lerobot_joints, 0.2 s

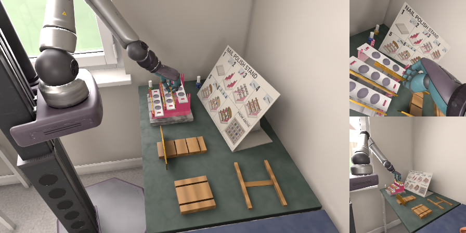R joints -64 47 -50 131 -22 -17 70, 451 82 936, 4 -1 -100, 97 -23 4, 1, tips 15 38 125, 24 54 125, 7 55 125, -10 41 60, -22 40 55. Torso joints 767. Base. Camera 157 -725 1544, 27 70 -67, 93 -38 -3
{"j1.pos": -64.2, "j2.pos": 47.1, "j3.pos": -49.9, "j4.pos": 131.4, "j5.pos": -21.7, "j6.pos": -17.0, "j7.pos": 70.2, "grip.pos": 1, "thumb_x.pos": 14.6, "thumb_y.pos": 38.4, "thumb_z.pos": 124.5, "index_x.pos": 24.0, "index_y.pos": 54.2, "index_z.pos": 125.4, "middle_x.pos": 6.5, "middle_y.pos": 54.8, "middle_z.pos": 125.3, "ring_x.pos": -9.8, "ring_y.pos": 41.0, "ring_z.pos": 60.5, "little_x.pos": -21.7, "little_y.pos": 40.2, "little_z.pos": 54.8, "t1.pos": 767.2, "forward.pos": 0.0, "left.pos": 0.0, "turn_left.pos": 0.0}

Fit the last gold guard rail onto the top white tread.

{"j1.pos": -68.5, "j2.pos": 49.9, "j3.pos": -47.1, "j4.pos": 122.7, "j5.pos": -16.9, "j6.pos": -7.9, "j7.pos": 72.6, "grip.pos": 0, "thumb_x.pos": 15.8, "thumb_y.pos": 42.5, "thumb_z.pos": 123.3, "index_x.pos": 23.5, "index_y.pos": 52.1, "index_z.pos": 124.7, "middle_x.pos": 6.4, "middle_y.pos": 53.3, "middle_z.pos": 124.6, "ring_x.pos": -10.0, "ring_y.pos": 40.3, "ring_z.pos": 60.9, "little_x.pos": -21.4, "little_y.pos": 40.2, "little_z.pos": 54.7, "t1.pos": 767.2, "forward.pos": 0.1, "left.pos": 0.0, "turn_left.pos": 0.0}
